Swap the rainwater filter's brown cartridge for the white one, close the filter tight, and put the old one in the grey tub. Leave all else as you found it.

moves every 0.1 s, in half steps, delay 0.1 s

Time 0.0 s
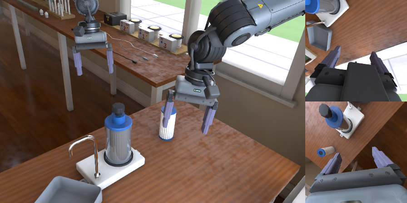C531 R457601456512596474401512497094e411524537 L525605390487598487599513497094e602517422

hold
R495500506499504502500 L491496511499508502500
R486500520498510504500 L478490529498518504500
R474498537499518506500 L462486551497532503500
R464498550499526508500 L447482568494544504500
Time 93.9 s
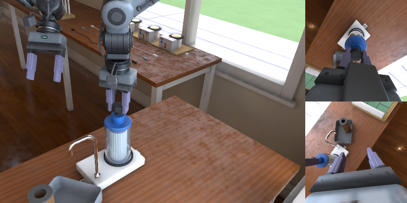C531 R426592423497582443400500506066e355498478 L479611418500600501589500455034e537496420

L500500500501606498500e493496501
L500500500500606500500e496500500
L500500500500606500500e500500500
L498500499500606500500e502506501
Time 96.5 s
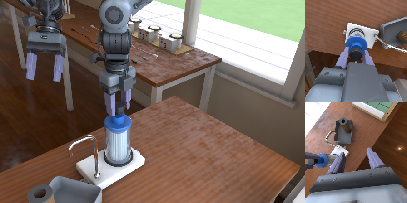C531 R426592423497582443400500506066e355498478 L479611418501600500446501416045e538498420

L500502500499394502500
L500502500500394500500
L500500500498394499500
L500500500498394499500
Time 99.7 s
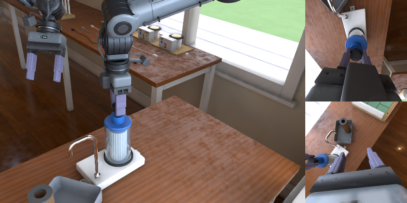C531 R425592423497582443400500506066e355498478 L479612418501600500478500598034e546516427

L500500500502606501500
L500500500502606501500e489466482
L500500500502606501500
L500500500503608499500
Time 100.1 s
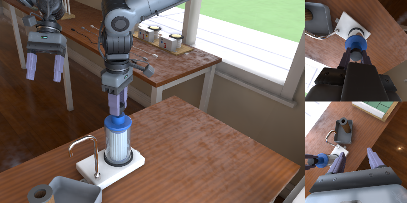C531 R426592423497582443400500506066e355498478 L479612418500600500556500583034e544509423

L500500500503608499500
L500500500503606499500
L500500500501606498500e474462490
L500500500501606498500
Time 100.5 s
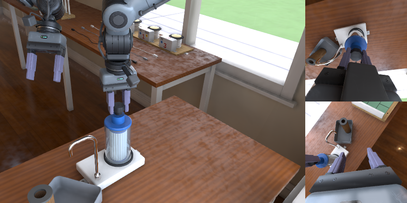C531 R426592423497582443400500506066e355498478 L479612418500600500599500515034e540502421

L500500500501606498500
L500500500501608498500
L500500500501608498500e489490499
L500500500500606500500e496500500
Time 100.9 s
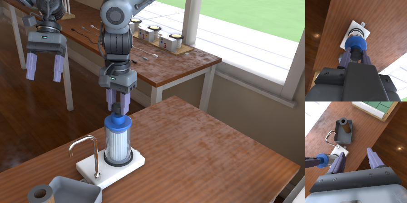C531 R425592423497582443400500506066e355498478 L479612418501600501578500437034e537496420

L498500499500606500500e496498500
L498500499500606500500e497502501
L498500499500606500500e502502501
L498500499502606501500e496500500
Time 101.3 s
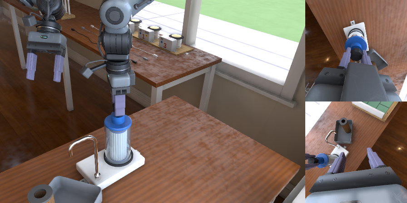C531 R426592423497582443400500506066e355498478 L479612418501600500508500400034e536496420

L500500500502608501500e498498499
L500500500503608499500e502502501
L500500500503606499500
L500500500503606499500
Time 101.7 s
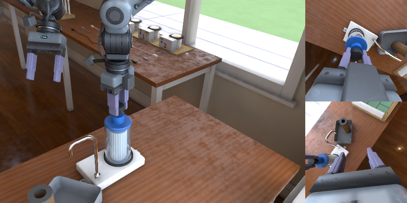C531 R426592423497582443400500506066e355498478 L479612418501600499432500427034e535494420

L500500500503608499500
L500500500503582499500
L500500500501538498500
hold
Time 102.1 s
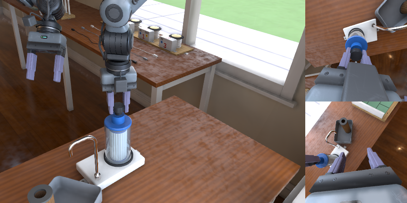C531 R425592423497582443400500506066e355498478 L479612418500600500403500476034e531489419

hold
L500500500501500498511
hold
hold
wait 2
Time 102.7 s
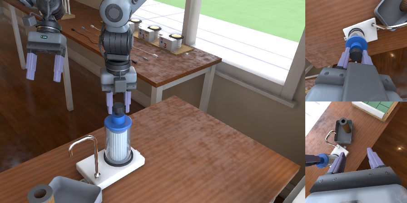C531 R425592423497582443400500506066e355498478 L479612418500600500403500476045e531489420

hold
L500500500501492498500
L500500500500454500500
L500500500498414499500
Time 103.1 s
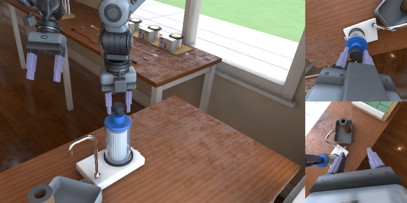C531 R425592423497582443400500506066e355498478 L479612418501600501405501469045e532490420

L502500501498396499500
L500500500498394499500
L501500498498394499500
L498500499500394500500
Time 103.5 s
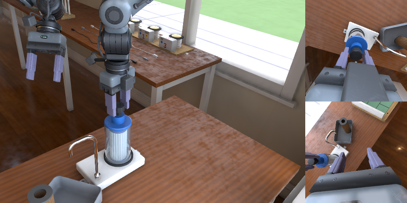C531 R425592423497582443400500506066e355498478 L479612418501600500455501411045e538498420

L500502500500394500500
L500502500498394499500
L500500500498394499500
L500500500498394499500
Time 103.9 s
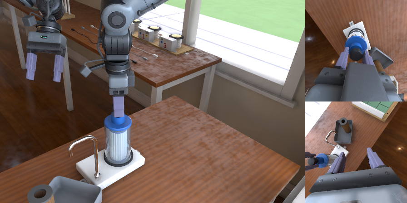C531 R425592423497582443400500506066e355498478 L479612418501600501535500406045e542506423

L500500500498394499500
L499500502497394501500
L500500500498394499500
L500500500498394499500
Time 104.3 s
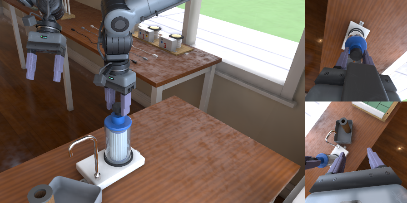C531 R425592423497582443400500506066e355498478 L479612418501600500592499462045e545514426

L498500499498394499500
L500502500500394500500
L500502500498394499500e504510506
L502500501498394499500e500494496
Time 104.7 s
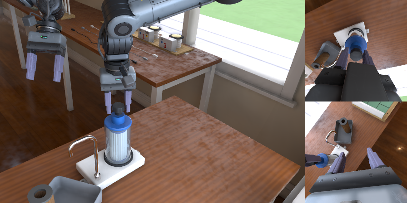C531 R425592423497582443400500506066e355498478 L479612418501600501591499542045e547519429

L498498499498394499500e501496498
L500500500500394500500e500500500
L499500502500394500500e500500500
L500500500498394499500e501504503
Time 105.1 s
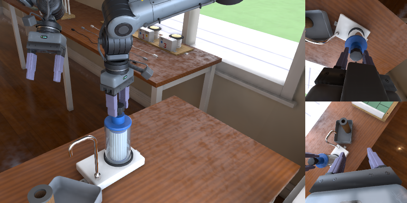C531 R425592423497582443400500506066e355498478 L479612418501600500531499595045e547518428

L500500500498394499500e499502502
L500500500500400500500e501498498
L501500498500438500500
L502500501500480500500
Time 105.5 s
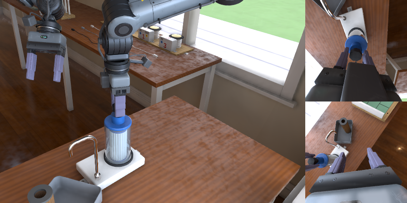C531 R425592423497582443400500506066e355498478 L479612418501600500458500591045e547519428

hold
hold
L498500499500500500460
L498500499500500500460
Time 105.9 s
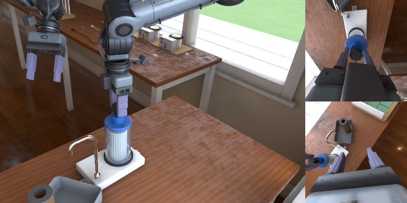C531 R425592423497582443400500506066e355498478 L479612418501600500455500589045e547519428

L500500500500500500460
hold
hold
L500500500500500500465
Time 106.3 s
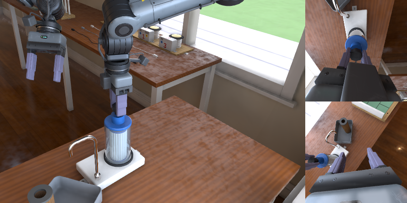C531 R425592423497582443400500506066e355498478 L479612418501600500454500589034e547519428

L500500500500508500500
L500500500500546500500
L500500500500586500500e491472485
L500500500502604501500
